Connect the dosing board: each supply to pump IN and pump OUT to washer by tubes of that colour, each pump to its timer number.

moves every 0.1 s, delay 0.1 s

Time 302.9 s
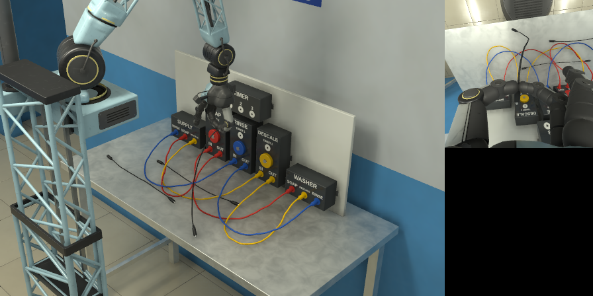C528 R500747745501600503440498580000t500487658i530595676m500509661r470599675e472570725

R532545534502493496500
R532544534501493496500
R531544533501494497500
R531544533501494497500
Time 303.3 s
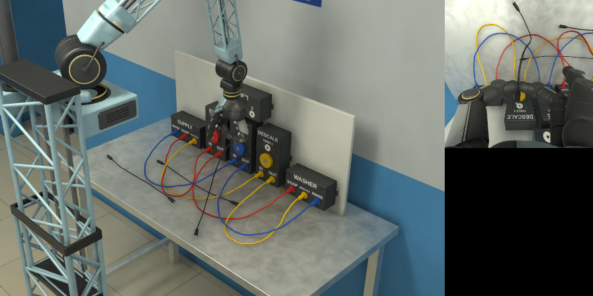C528 R514766760504600505432500573000t500487658i530595676m500509661r470599675e486589738

R531543532501493498500
R529537530501494498500
R526530527501496499500
R522519522e508525513
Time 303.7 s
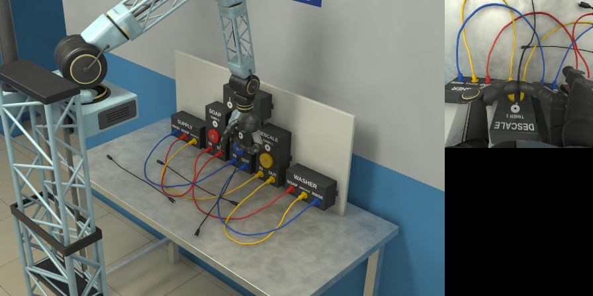C528 R524782772505600506426500567000t500487658i530595676m500509661r470599675e493603745

R519510517e504516510
R511503510t500521485m500467474r500499500e501507506
R504500503500500499500t500518488i500496502m500471479r500497501e501502501
Rt500515490i500492503m500476483r500494502e500499499
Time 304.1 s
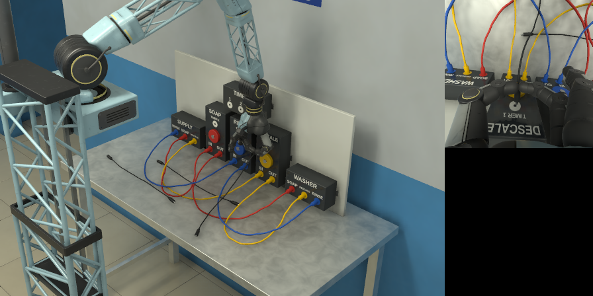C528 R532787780505600506425500566000t500487658i530595676m500508661r470598675e496611749

Rt500512493i500494502m500481488r500494502
R500500500t500511493i500499500
Ri500503499r500499500
Ri500505498r500501500
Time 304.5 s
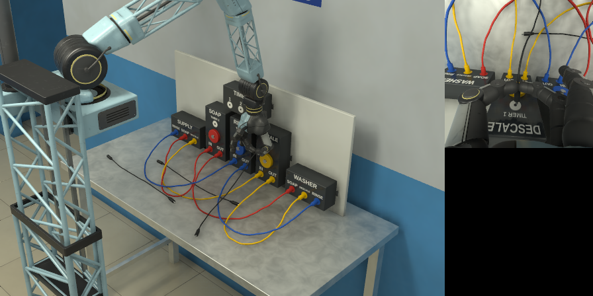C528 R532787780506600506425501566000t500487659i530589678m500508661r470592677e496611749

hold
R501500500
R505503503i500502499r500501499
R509507506
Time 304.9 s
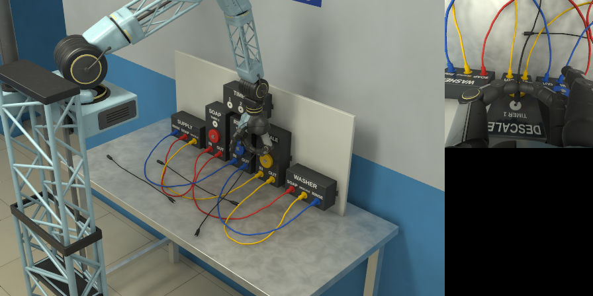C528 R533788780506600506425501566000t500487659i530593677m500508661r470593677e496611749

R509508507
R507507506
R505506506
R504505506501499500500
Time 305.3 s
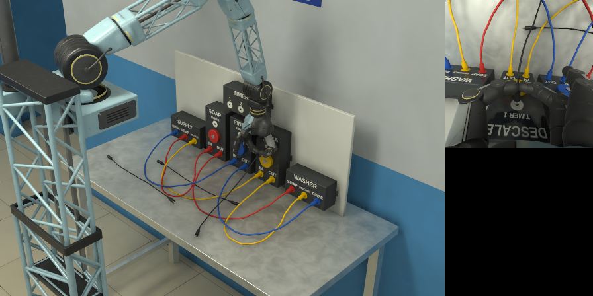C528 R536791783506600506425501566000t500487659i530594676m500508661r470594676e497615750

R504503504
R503501502
R501496503502500498500t500514491m500478485r500501500
R500492503503499497500t500516489m500475482
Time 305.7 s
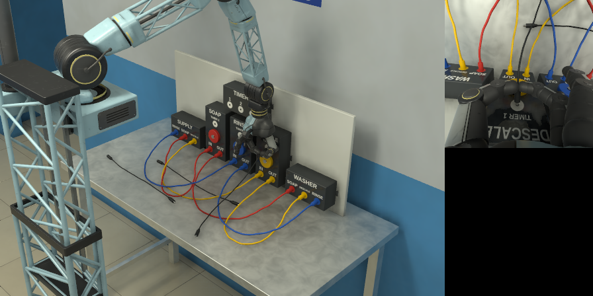C528 R537791783507600508424500566000t500487659i530594676m500508661r470594676e498616749

R501489503505498496500t500518488m500472479
R502489503505498495500t500520486m500470476
R502490503t500522483m500466472
Rt500524482m500465470
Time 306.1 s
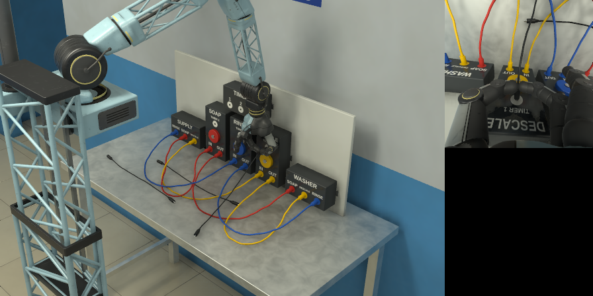C528 R537788784511599513423500564000t500486659i530594676m500509662r470595676e497612747

hold
Rm500464469
hold
R500497504502500499500
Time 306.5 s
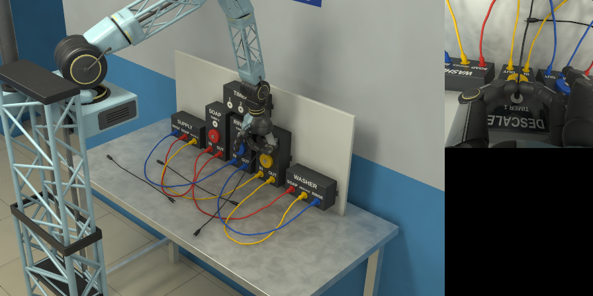C528 R537788784511599512423500564000t500486660i530594676m500509662r470595676e497612747

R501496504504499497500
R503495505506498495500
R506495507
R507496509
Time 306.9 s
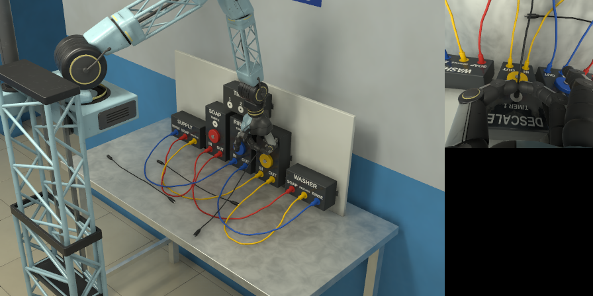C528 R537788784514597517423500563000t500486660i530594676m500509662r470595676e498612745

R507498508
R506499508502499498500
hold
hold
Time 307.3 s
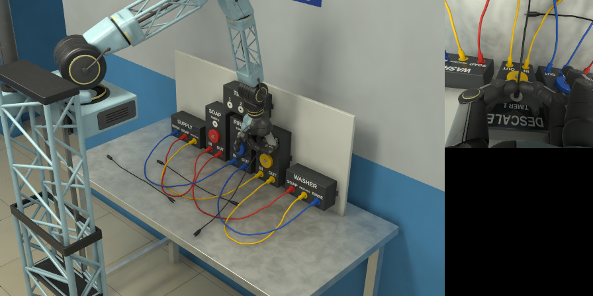C528 R537788785515597518423500563000t500486660i530594676m500509662r470595676e498613745

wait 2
R504497505t500522483i500503499m500467472r500502499
R502498503t500511491i500515493m500482485r500514493
R501499502t500498496i500521488m500503495r500523486
R501499501t500492498i500523484m500510498r500521486
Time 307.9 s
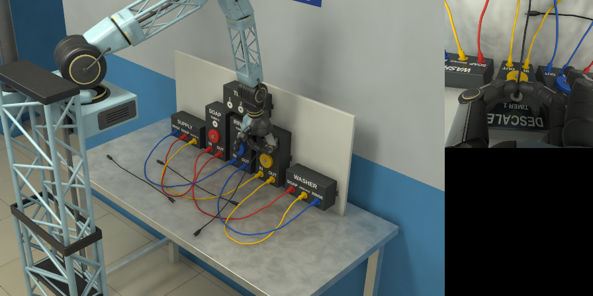C528 R537788785515597518423500563000t500486660i530603672m500509662r470603672e498612745

R501499500t500492498m500512499r500515488
R500499499t500492500i500510492r500510492
R496494496t500497500m500503500
R493487493i500503498
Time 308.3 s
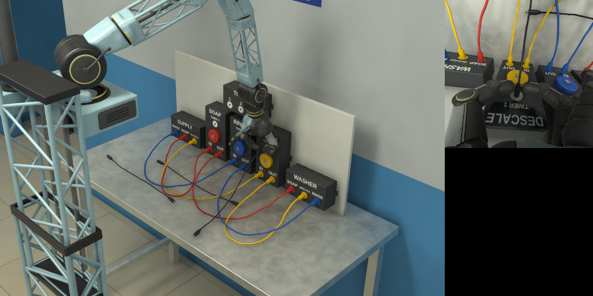C528 R537788784515597519422500563018t500478657i530623658m500520660r470623658e498611744

R490483488
R487484485t500501501
R488486485m500499501
R491489488
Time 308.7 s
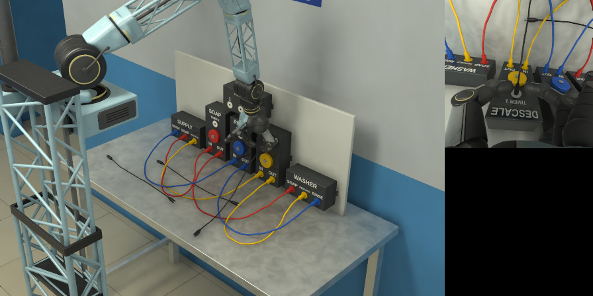C528 R533781779516597519422500563018t500478658i530625657m500519660r470625657e495604741

R495494494
hold
hold
R500500500
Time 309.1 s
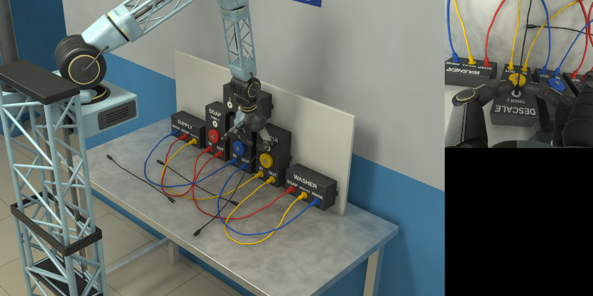C528 R531779777516597519422500563017t500479658i530625657m500519660r470625657e495602739

hold
hold
R500499500500495500500
R500497500500489500500
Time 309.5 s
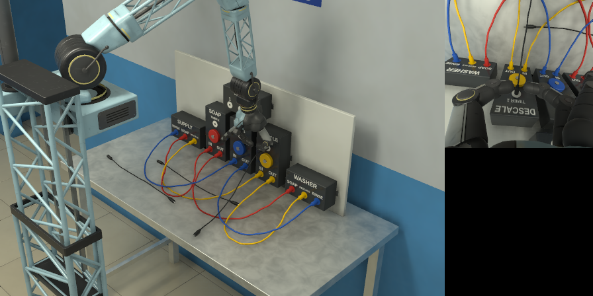C528 R531779777515597519422500562017t500479658i530625657m500519660r470625657e495602738

R501495499500482500500
R498495500500478500500
R483500509500482501500
R465506519500490501500
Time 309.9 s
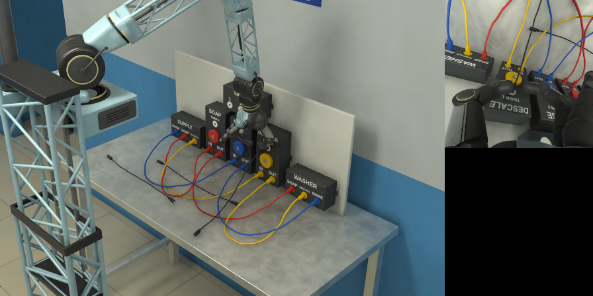C528 R530777777510597522408501540017t500479658i530625657m500519660r470625657e498602730

R453510526
R450511527500501500500e480501552
R449512526500503500500e477503553
R448513526499504500500e474505554
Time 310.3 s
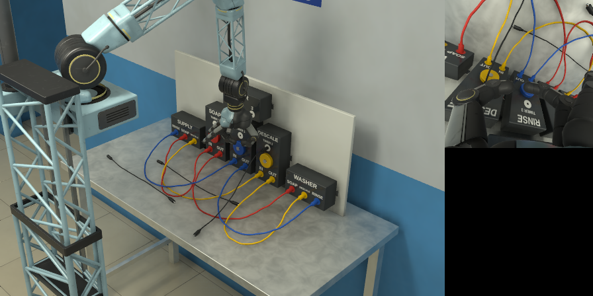C528 R511782787508597522407500536016t500479658i530625657m500519660r470625657e491603750

R446514528499504500500e470507556
R444514530500503500500e466510557
R443514530500502501500e463510555
R443513529e461511551
